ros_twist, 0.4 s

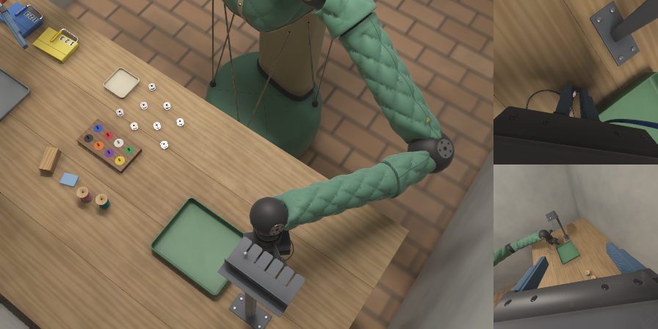R 832 54 1302, 10 89 -44, 99 -14 -5, 110. L 636 634 815, 21 21 -95, 79 -61 4, 17. Camera 891 831 2120, -29 -30 -91, -73 69 0

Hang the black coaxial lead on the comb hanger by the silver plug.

right_twist: {linear: {x: 0.000, y: 0.000, z: 0.000}, angular: {x: 0.00, y: 0.00, z: 0.00}}
right_gripper: {position: 0.110}
left_twist: {linear: {x: 0.000, y: 0.002, z: -0.001}, angular: {x: 0.00, y: 0.00, z: 0.00}}
left_gripper: {position: 0.000}
